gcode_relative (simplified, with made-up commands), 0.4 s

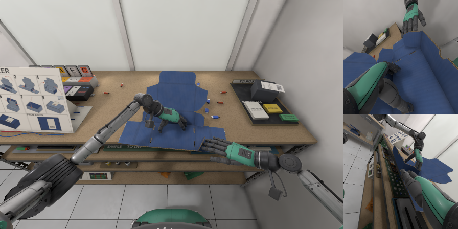R 336 -208 810, 17 29 -94, 48 81 33, 28, tips 56 104 74, 26 143 97, 5 151 105, -18 145 98, -40 124 84. L 483 -2 835, 1 -3 -100, -13 99 -3, 96, tips 16 11 122, 21 -106 124, 4 -106 125, -12 -107 122, -28 -104 102. Base. Head 0 42. Camera 120 0 1334, 68 0 -73, 0 -100 0

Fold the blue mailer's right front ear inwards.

T1 G91 G1 X31.5 Y9.7 Z16.5 A-4.0 B2.2 C15.0 S30.0
T1 M100 (middle) -0.9 2.1 -2.4
T2 M100 (middle) -1.0 -0.2 0.4
